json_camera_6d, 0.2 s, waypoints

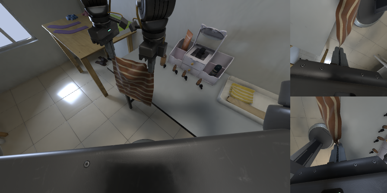R 26 -117 404, 1 53 85, 46 -76 47, 2. L -154 -197 452, 0 54 84, -46 75 -47, 3. Base. Head -5 58. Camera 555, 0 -53 -85
{"right": {"position": [0.026, -0.117, 0.404], "rotation": [-0.888, -0.388, 0.246, 0.459, -0.756, 0.467], "gripper": 0.002}, "left": {"position": [-0.154, -0.197, 0.452], "rotation": [0.887, 0.391, -0.248, -0.463, 0.749, -0.475], "gripper": 0.003}, "base": [0.000, 0.000, 0.000], "head": [-0.089, 1.011]}

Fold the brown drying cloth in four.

{"right": {"position": [0.026, -0.119, 0.408], "rotation": [-0.889, -0.387, 0.247, 0.459, -0.753, 0.472], "gripper": 0.000}, "left": {"position": [-0.152, -0.199, 0.456], "rotation": [0.887, 0.389, -0.248, -0.462, 0.746, -0.480], "gripper": 0.000}, "base": [-0.002, 0.000, -0.006], "head": [-0.090, 1.010]}
